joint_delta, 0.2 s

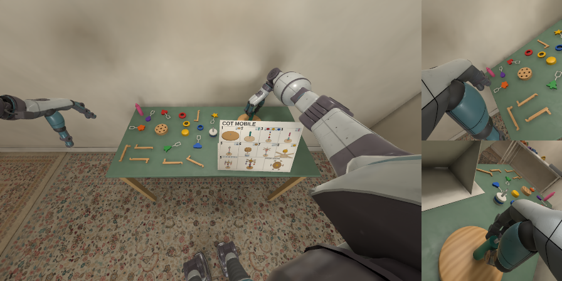R joints 69 43 -47 36 97 -91 -111, 728 -543 99, 0 0 -100, -5 100 0, 18, tips 21 42 152, 33 83 155, 9 77 154. L joints 59 66 -39 115 67 -68 17, 661 333 358, 1 0 -100, -92 39 0, 119, tips 22 14 152, 30 -130 154, 6 -130 154. Torso joints 529. Base. Head -20 54. Camera 147 -24 775, 55 -20 -81, -34 -94 0

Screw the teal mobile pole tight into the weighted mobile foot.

R467532505561532561592484t503522492i499488497m499490496 L498500499500499501500500 T501 B500500500
